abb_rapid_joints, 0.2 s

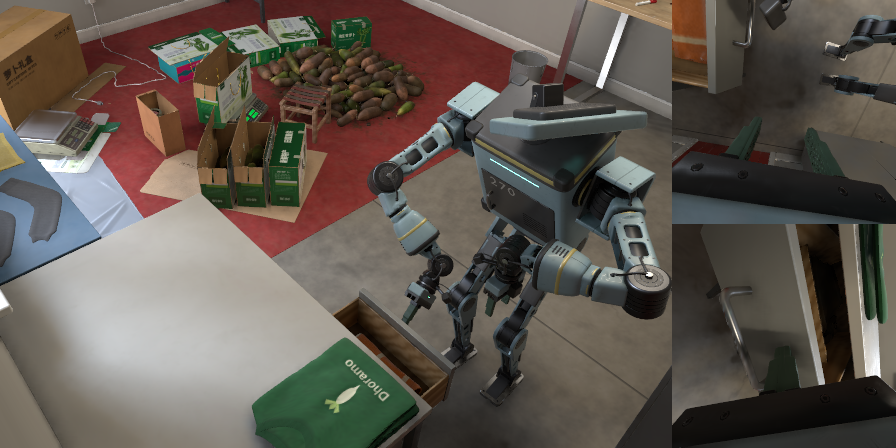R joints 101 11 -126 98 10 -70 35, 527 -24 113, 78 11 -62, 62 -2 78, 0. L joints 120 46 -103 128 86 -81 -10, 387 178 276, 0 0 -100, -100 2 0, 60. Torso joints 416. Base. Camera 1446 682 1558, -49 -55 -68, -76 65 2
T_ROB_R: MoveAbsJ [101.5,11.3,-126.1,98.5,9.9,-70.3,35.0], vmax, fine, tool0;
T_ROB_R: g_MoveTo 0.0;
T_ROB_L: MoveAbsJ [119.7,46.3,-102.5,127.5,86.3,-80.9,-10.0], vmax, fine, tool0;
T_ROB_L: g_MoveTo 60.1;
Set_torso [416.3];
Set_base [0.0,0.0,0.0];

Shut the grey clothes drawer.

T_ROB_R: MoveAbsJ [100.9,11.5,-126.2,100.2,8.6,-72.3,35.1], vmax, fine, tool0;
T_ROB_L: MoveAbsJ [119.7,46.3,-102.6,127.4,86.3,-80.9,-10.1], vmax, fine, tool0;
Set_base [14.1,0.0,0.0];
